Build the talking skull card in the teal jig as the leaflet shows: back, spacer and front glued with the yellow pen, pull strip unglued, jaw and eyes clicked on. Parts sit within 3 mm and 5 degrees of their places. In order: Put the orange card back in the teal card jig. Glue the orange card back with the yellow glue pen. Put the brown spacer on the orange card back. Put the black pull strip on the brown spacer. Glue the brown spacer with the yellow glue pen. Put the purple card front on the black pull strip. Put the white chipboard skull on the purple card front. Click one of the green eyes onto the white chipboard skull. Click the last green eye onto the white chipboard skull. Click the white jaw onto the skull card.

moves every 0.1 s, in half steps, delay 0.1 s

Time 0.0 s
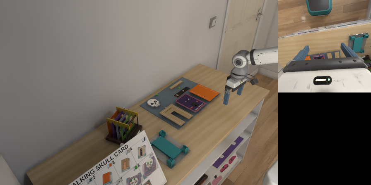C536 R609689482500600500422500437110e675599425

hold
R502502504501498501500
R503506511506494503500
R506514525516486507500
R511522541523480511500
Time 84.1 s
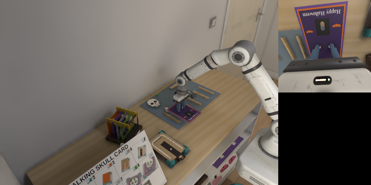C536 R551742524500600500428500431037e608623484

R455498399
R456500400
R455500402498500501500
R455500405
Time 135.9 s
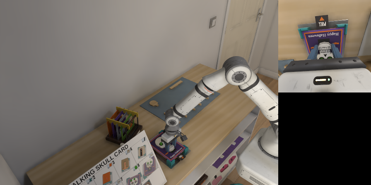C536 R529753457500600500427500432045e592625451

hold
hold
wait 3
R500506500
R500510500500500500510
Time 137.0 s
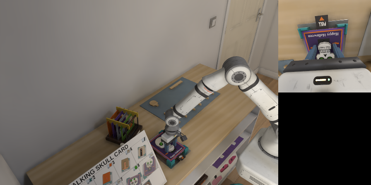C536 R529753457500600500427500432054e591626451

hold
hold
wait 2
R500474500
R500446500
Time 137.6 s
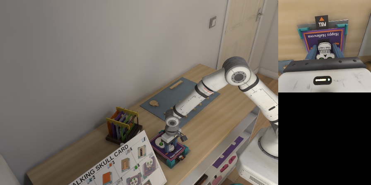C536 R529753457500600500427500432054e591626451

R503418497
R508408493502500499536
R509412489
R511428488
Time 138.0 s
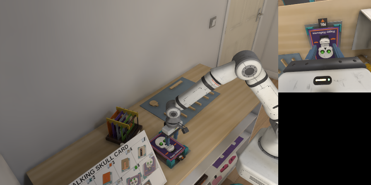C536 R530736456500600501427501432054e600619449

R508448491
R506466495
R503482497
hold
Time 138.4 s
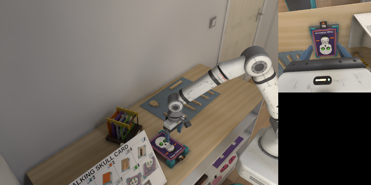C536 R532726455500600501427501432088e607614448

hold
hold
hold
hold
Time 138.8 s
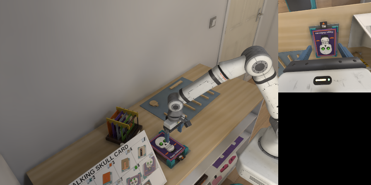C536 R532726455500600501427501432090e607613448

hold
hold
hold
hold
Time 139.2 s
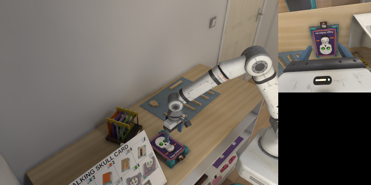C536 R532726455500600501427501432090e607613448

done
